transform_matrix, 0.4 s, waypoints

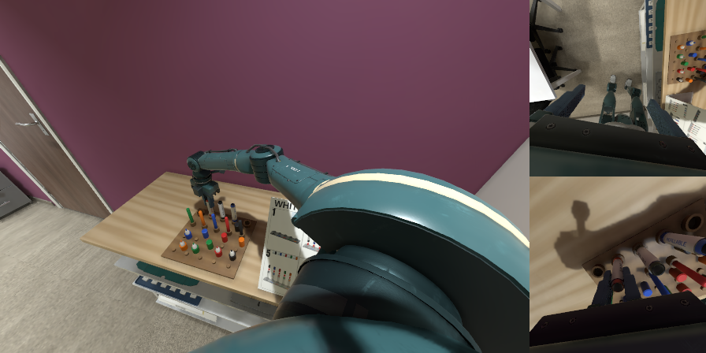R 601 -348 90, 1 0 -100, -99 -11 -1, 19. L 393 140 443, 0 0 -100, 0 -100 0, 110. Base. Head -52 36. Camera 83 -69 624, 50 -64 -59, -79 -62 0
right matrix: 0.109 -0.994 0.008 0.601 -0.994 -0.109 0.003 -0.348 -0.003 -0.008 -1.000 0.090; gripper: 0.019
left matrix: 1.000 0.002 0.001 0.393 0.002 -1.000 -0.001 0.140 0.001 0.001 -1.000 0.443; gripper: 0.110
base: 0.000 0.000 0.000
head: -0.907 0.629

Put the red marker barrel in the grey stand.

right matrix: 0.119 -0.993 0.005 0.592 -0.993 -0.119 -0.005 -0.380 0.006 -0.004 -1.000 0.139; gripper: 0.013
